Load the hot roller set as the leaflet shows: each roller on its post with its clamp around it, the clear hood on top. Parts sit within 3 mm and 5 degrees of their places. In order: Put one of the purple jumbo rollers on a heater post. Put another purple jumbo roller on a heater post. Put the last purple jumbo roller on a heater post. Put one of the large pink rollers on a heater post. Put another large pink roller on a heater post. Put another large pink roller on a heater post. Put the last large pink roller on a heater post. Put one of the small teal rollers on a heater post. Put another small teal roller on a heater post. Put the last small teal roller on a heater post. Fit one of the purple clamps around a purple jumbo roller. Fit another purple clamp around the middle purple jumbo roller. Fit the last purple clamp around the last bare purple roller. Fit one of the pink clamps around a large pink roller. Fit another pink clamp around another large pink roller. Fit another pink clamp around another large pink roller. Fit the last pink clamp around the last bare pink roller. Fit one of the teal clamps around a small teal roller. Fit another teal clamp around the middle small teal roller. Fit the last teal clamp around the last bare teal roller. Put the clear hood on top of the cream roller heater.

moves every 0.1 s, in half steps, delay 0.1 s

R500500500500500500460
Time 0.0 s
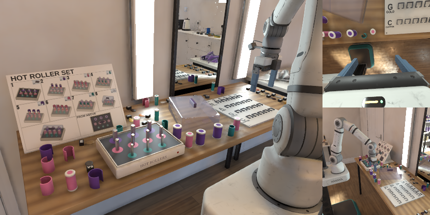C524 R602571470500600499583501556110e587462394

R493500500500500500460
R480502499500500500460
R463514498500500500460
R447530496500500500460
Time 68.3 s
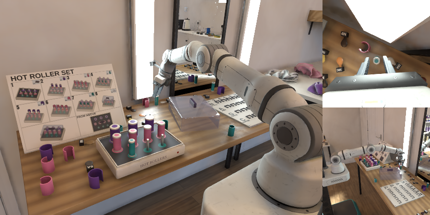C524 R495614550470594516546500589040e545538455

R500522500
R500508500
hold
hold
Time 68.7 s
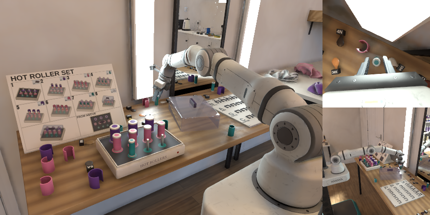C524 R495619550470594516546500589040e545542456

R502498499500500500473
hold
hold
R500500500
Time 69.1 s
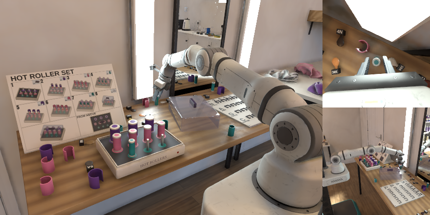C524 R495619550470594516546500589030e545541456

hold
hold
R500498500
R500484500
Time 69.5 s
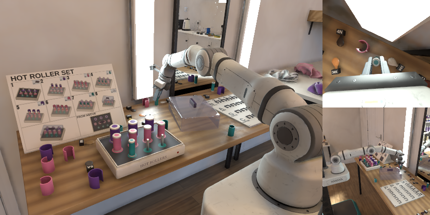C524 R495619550470594516546500589021e545542456

R499468496500502500500
R499456472500506500500
R496456443500510500500
R496454417500514500500
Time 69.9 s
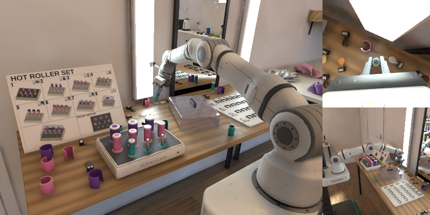C524 R495612546470594517548500588021e545534454

R498460401500518500500
R499464396499522498500
R498466394497522499500
R496468395497524499500
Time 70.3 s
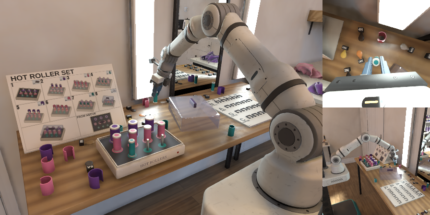C524 R494604525473594522560499580021e544506441

R496470395497526499500
R498470394497526499500
R499468396499526498500
R497468397499528498500
